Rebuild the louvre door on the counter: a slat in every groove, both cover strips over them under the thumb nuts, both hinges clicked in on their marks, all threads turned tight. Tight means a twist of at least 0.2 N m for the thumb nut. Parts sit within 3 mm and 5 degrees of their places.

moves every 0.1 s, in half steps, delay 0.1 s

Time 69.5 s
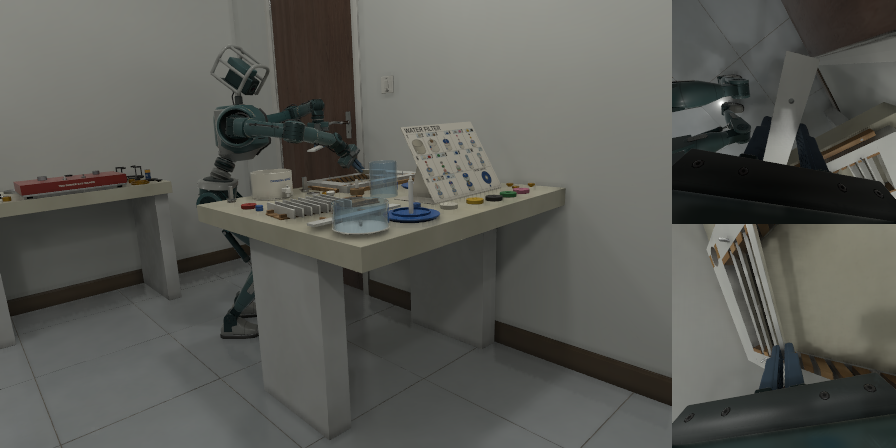C513 R525564822557571540445570454005e454510738 L473536887501600499599499488035e435490952

R504506504
R506508506
R506506503
R506506503
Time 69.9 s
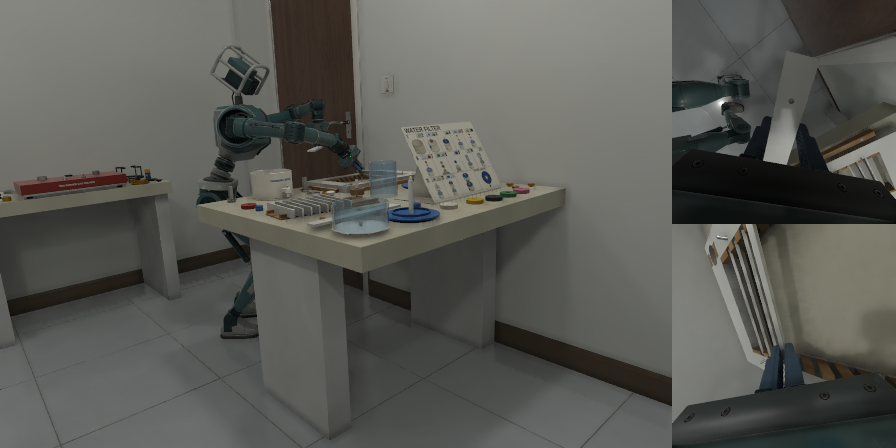C513 R526566823557571540446570454005e455511739 L473536887501600499599499488035e435490952

R504508504
R503508509
R501506507501500501500
R503506506501498501500
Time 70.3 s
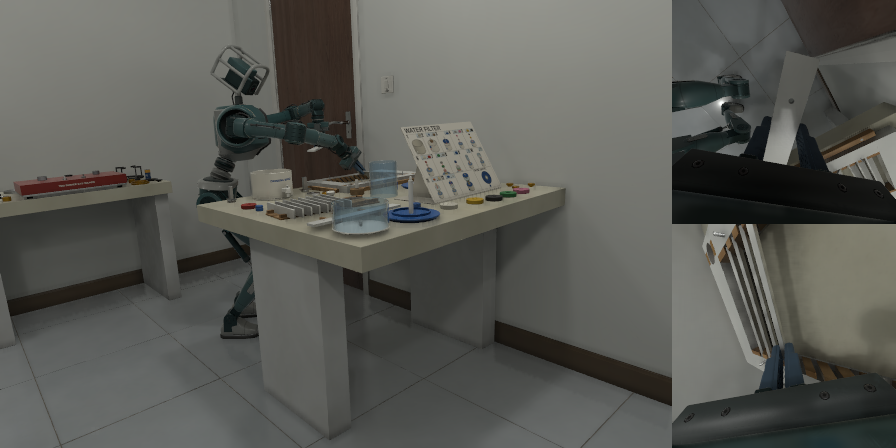C513 R527567824558571541445570454005e455512740 L473536887501600499599499488035e435490952

R503504503501496501500
R504504501503496503500
R504504501503496503500
R504504501503496503500
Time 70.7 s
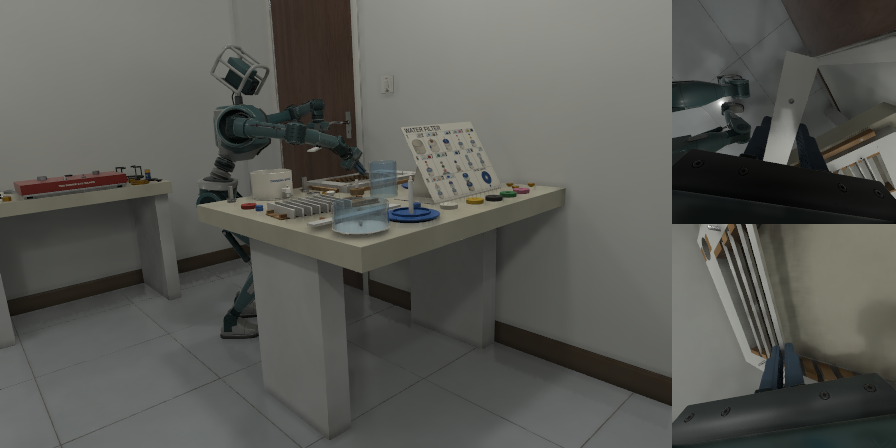C513 R528568825556571543446570454005e456512741 L473536887501600499599499488035e435490952

hold
hold
hold
R507508504
R514516509
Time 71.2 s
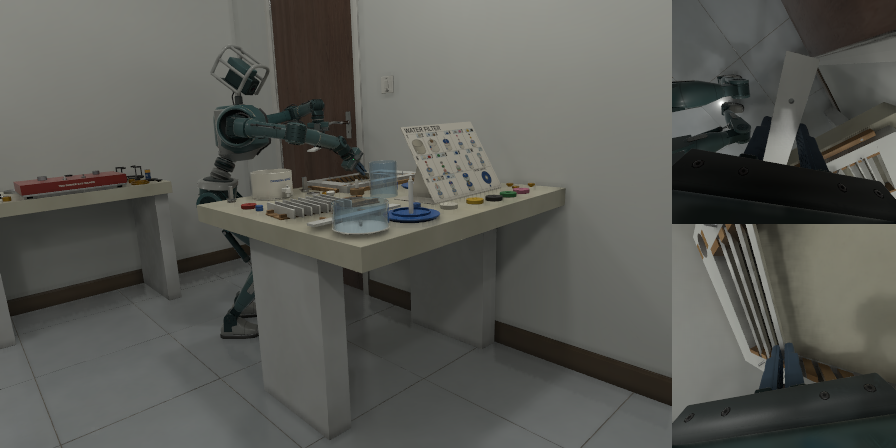C513 R528568825554571545445570454005e456512741 L473536887501600499599499488035e435490952

R517522514
R515520513500500500510
R508512509500500500508
R503504503
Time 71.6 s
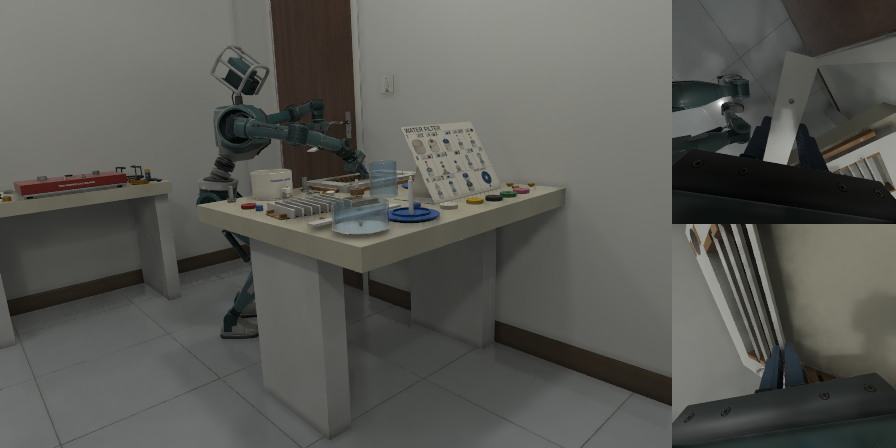C513 R531572827554572544445570454008e457514745 L473536887501600499599499488035e435490952

hold
hold
hold
R493488493
R483476486
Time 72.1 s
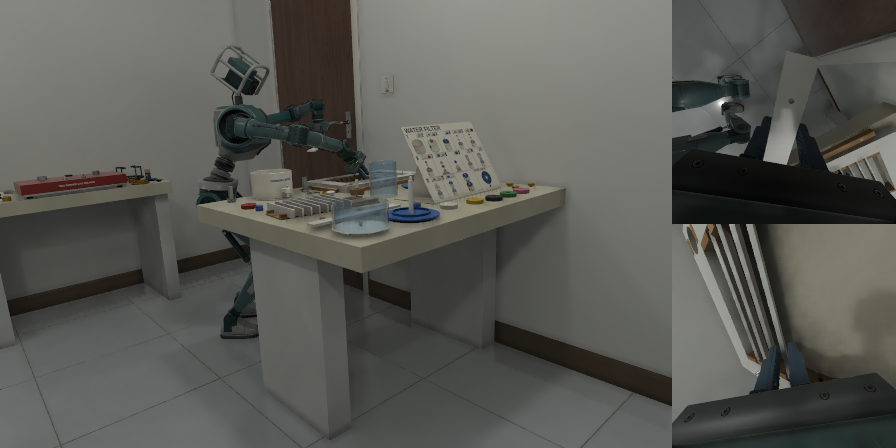C513 R532573828554571545445570454013e458514746 L473536887501600499599499488035e435490952

R475452477
R471438467
R470444440497500506500
R468468413494502511513
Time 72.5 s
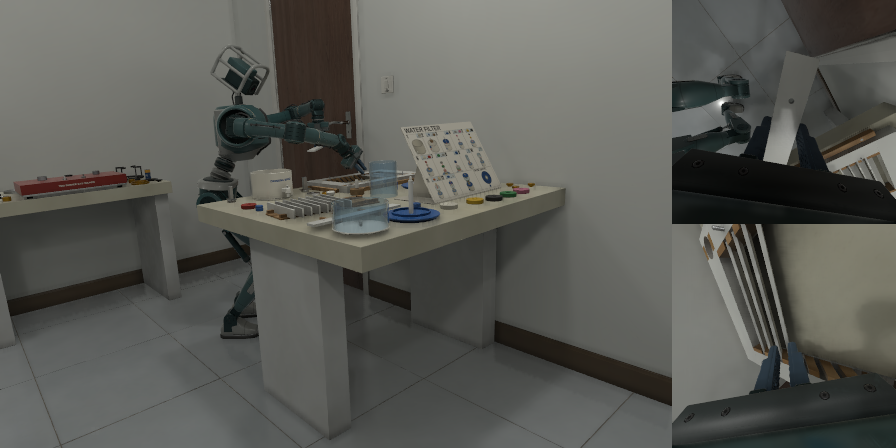C513 R527564823554571545446570454013e455510739 L473536887501600499599499488035e435490952

R469486396491502514500
R467494392490502515500e450474440 Le500500500
R469498391490502515500e447480443
R469500391489502514500e447486448
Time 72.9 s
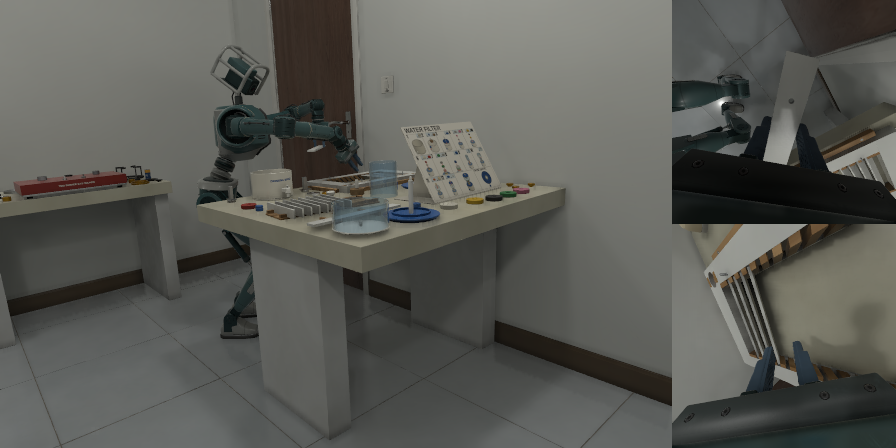C513 R520559803548578540439562451026e445504725 L473536887501600499599499488035e435490952

R469502391489502514500e447488451
R470498392490502515500
R470498392490504515500
R470498389490504513500
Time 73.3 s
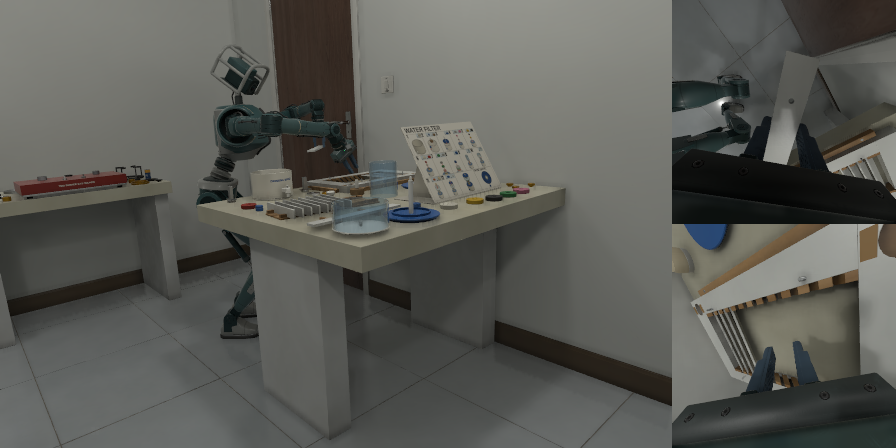C513 R514559780540585533432552448026e434502715 L473536887500600499599499488035e435490952

R469498391490502513500
R469498391490502515500
R469498391490502515500
R469498391489504514500
